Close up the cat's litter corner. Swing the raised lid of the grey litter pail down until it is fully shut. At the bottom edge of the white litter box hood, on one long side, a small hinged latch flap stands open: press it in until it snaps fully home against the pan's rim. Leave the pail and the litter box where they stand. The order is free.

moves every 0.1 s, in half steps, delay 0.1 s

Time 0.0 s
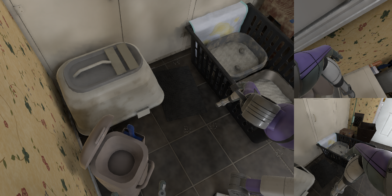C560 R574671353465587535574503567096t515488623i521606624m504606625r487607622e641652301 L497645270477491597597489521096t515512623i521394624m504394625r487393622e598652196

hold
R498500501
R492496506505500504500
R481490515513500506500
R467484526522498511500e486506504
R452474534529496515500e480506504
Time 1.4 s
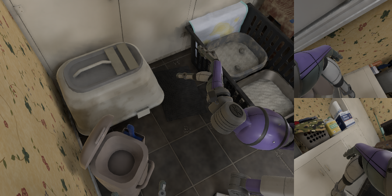C560 R533641366428525565560476576096t515488623i521606624m504606625r487607622e624657307 L497645270477491597597489521096t515512623i521394624m504394625r487393622e598652196

R349420411564438517500e442502526
R352444389559432505500e441498528
R352470368558426495500e439496530
R362496360555428483500e437492529
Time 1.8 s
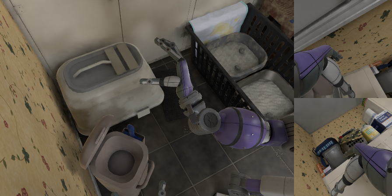C560 R496622344403491523524440576096t515488623i521606624m504606625r487607622e607657314 L497645270477491597597489522096t515512623i521394624m504394625r487393622e598652196

R374522364552432472500e435488528
R389542375547438462500e435484528
R406564396543448454500e438482527
R420582419541458446500
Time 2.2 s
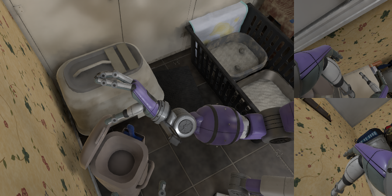C560 R470628314404514476476416549096t515488623i521606624m504606625r487607622e592654319 L497645270477491597597489522096t515512623i521394624m504394625r487393622e598652196

R432594448539470441500e439476521
R446594478536482442500e443474523
R458592506534494441500e446472519
R469584526531502445500e451472517
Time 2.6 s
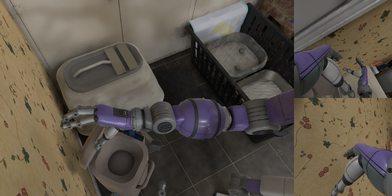C560 R456650305425559470434427518096t515488623i521606624m504606625r487607622e580648323 L497645270477491597597489522096t515512623i521394624m504394625r487393622e598653196

R480570544530510450500e456472514
R488556553526514456500e463474512
R493542557524518461500e466476510
R498532554520518468500e472480508
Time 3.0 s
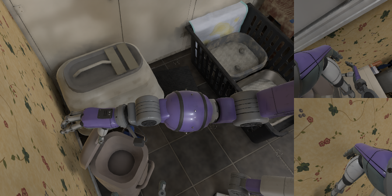C560 R453666315451586490413452512096t515488623i521606624m504606625r487607622e571643326 L497645270477491597597489521096t515512623i521394624m504394625r487393622e598653196

R502520549518516476500e479484506
R503512539513514483500e484486504
R502506528510512488500e489490503
R502504515
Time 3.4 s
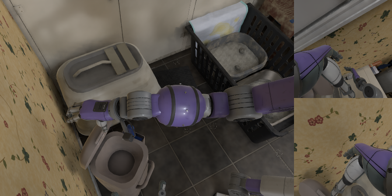C560 R454670325464593504408464517096t515488623i521606624m504606625r487607622e568640327 L497645270477491597597489521096t515512623i521394624m504394625r487393622e598653196

R501502504502502499500
hold
hold
hold
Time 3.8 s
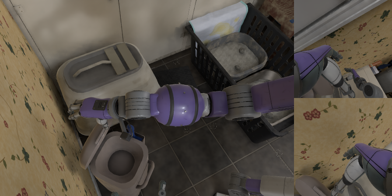C560 R455671327467594507408466519096t515488623i521606624m504606625r487607622e568640327 L497645270477491597597489521096t515512623i521394624m504394625r487393622e598653196

R500504500 L500506500
R500518500499500498500e500516492 L500516500e497510491
R502532499e500536487 L500530500e497524491
R502542499e502548488 L501540498e497534489
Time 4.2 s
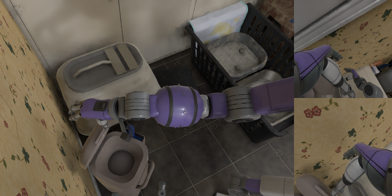C560 R455675327468595506407467519096t515488623i521606624m504606625r487607622e568643326 L497649270477491597597488521096t515512623i521394624m504394625r487393622e597655194

R500548500e502550488 L502548499501500498500e490532478
R498552499e502548488 L500552500e482528470
R498544499e500544492 L500546500500500500500e484530476
R500542500e500546494 L500542500e491534487
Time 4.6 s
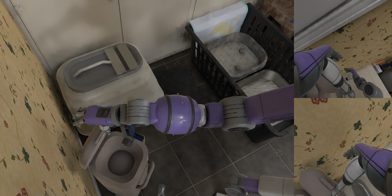C560 R455686326468595506407467519096t515488623i521606624m504606625r487607622e568654324 L497660270477491597597488521096t515512623i521394624m504394625r487393622e594662189

R499536502e499544496 L500538500e494534492
R500540500e500544494 L500540500e492534491
R498536499e499542496 L500536500e495534494
R500538500e499544496 L500538500e495536494
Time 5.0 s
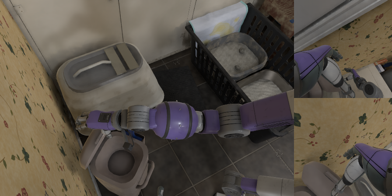C560 R455694327468594507408467519096t515488623i521606624m504606625r487607622e568663323 L497668270477491597597488521096t515512623i521394624m504394625r487393622e593669187

R500540500e500544494 L498540499e492534491
R500542500e500544494 L498542499e489532488
R500542500e500544494 L500542500e491532489
R500536500e499544496 L500538500e495534494
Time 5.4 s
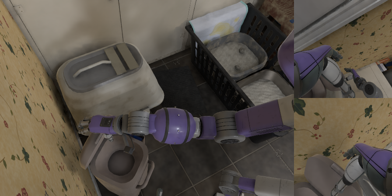C560 R455702327468594507408467519096t515488623i521606624m504606625r487607622e568671322 L497676270477491597597488521096t515512623i521394624m504394625r487393622e592675185

R500538500e500546494 L499540502e495536496
R498532501e498544493 L499534502e500538500
R498522501e498542493 L500524500499500502500e509540511
R498508499501500502500e500524494 Le508524509
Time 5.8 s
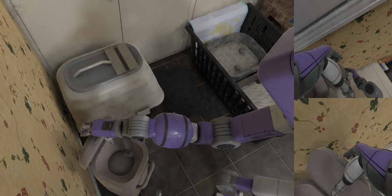C560 R455710327468594507408467519096t515488623i521606624m504606625r487607622e567682320 L497684270477491597597488521096t515512623i521394624m504394625r487393622e592685186

Re501506496
R500500500
hold
hold
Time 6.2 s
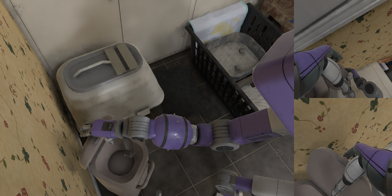C560 R454710327467594507408466519096t515488623i521606624m504606625r487607622e567683320 L497684270477491597597489522096t515512623i521394624m504394625r487393622e592685186

R519502493499500502500e521512506
R540504485501500504500e543524515
R557510477502500509500e567532520
R569518473504500516500e583536523
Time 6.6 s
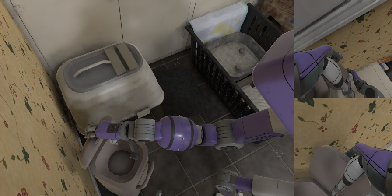C560 R462710324463593508409462519096t515488623i521606624m504606625r487607622e575688322 L497684270477491597597489521096t515512623i521394624m504394625r487393622e592685186

R572530469503500518500e590532521
R568540468503500518500e585524515
R557552471502500520500e576518504
R552564472504500520500e570516490
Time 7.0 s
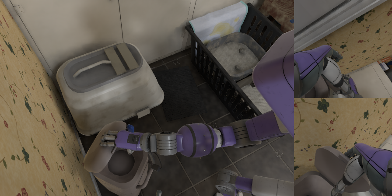C560 R476718317450586510416449518096t515488623i521606624m504606625r487607622e594693325 L497684270477491597597489521096t515512623i521394624m504394625r487393622e592685186

R547570475504500520500e562512473
R545570476504500520500e556510454
R542564479503498518500e545506449
R537556480502498513500e531502466
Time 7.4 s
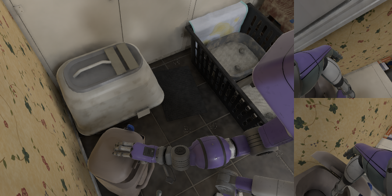C560 R485732312438578513424437516096t515488623i521606624m504606625r487607622e606695316 L497684270477491597597489522096t515512623i521394624m504394625r487393622e592685186

R533552481503500511500e517500499
R528548483503500511500e502500528
R520538489501500511500
R512530495500500506500
